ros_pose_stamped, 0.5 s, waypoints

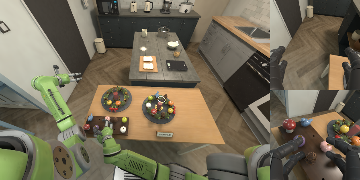R 335 242 925, 67 51 -54, 73 -60 33, 49, tips 18 -33 147, 18 32 147, -18 33 146, -18 -33 146. L 630 521 1089, 80 15 -58, 18 -98 0, 126, tips 18 74 147, 18 -74 147, -18 -74 147, -18 74 147. Base. Head 3 50. Camera 109 6 1601, 63 3 -77, 5 -100 0
right_pose: {position: {x: 0.3354, y: 0.2421, z: 0.9247}, orientation: {x: -0.759, y: -0.443, z: -0.473, w: 0.060}}
right_gripper: {position: 0.0490}
right_thumb: {thumb_x: 0.0184, thumb_y: -0.0329, thumb_z: 0.1466}
right_index: {index_x: 0.0184, index_y: 0.0321, index_z: 0.1467}
right_middle: {middle_x: -0.0184, middle_y: 0.0328, middle_z: 0.1463}
right_ring: {ring_x: -0.0184, ring_y: -0.0326, ring_z: 0.1464}
left_pose: {position: {x: 0.6300, y: 0.5207, z: 1.0892}, orientation: {x: -0.884, y: -0.082, z: -0.459, w: 0.042}}
left_gripper: {position: 0.1261}
left_thumb: {thumb_x: 0.0184, thumb_y: 0.0740, thumb_z: 0.1466}
left_index: {index_x: 0.0184, index_y: -0.0741, index_z: 0.1465}
left_middle: {middle_x: -0.0184, middle_y: -0.0741, middle_z: 0.1465}
left_ring: {ring_x: -0.0184, ring_y: 0.0741, ring_z: 0.1465}
base: {forward: 0.0000, left: 0.0000, turn_left: 0.000}
head: {pan: 0.050, tilt: 0.881}

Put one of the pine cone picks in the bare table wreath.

right_pose: {position: {x: 0.3345, y: 0.2420, z: 0.8876}, orientation: {x: -0.759, y: -0.443, z: -0.474, w: 0.061}}
right_gripper: {position: 0.0472}
right_thumb: {thumb_x: 0.0184, thumb_y: -0.0319, thumb_z: 0.1466}
right_index: {index_x: 0.0184, index_y: 0.0313, index_z: 0.1470}
right_middle: {middle_x: -0.0184, middle_y: 0.0318, middle_z: 0.1463}
right_ring: {ring_x: -0.0184, ring_y: -0.0316, ring_z: 0.1464}
left_pose: {position: {x: 0.6299, y: 0.5207, z: 1.0892}, orientation: {x: -0.884, y: -0.082, z: -0.458, w: 0.042}}
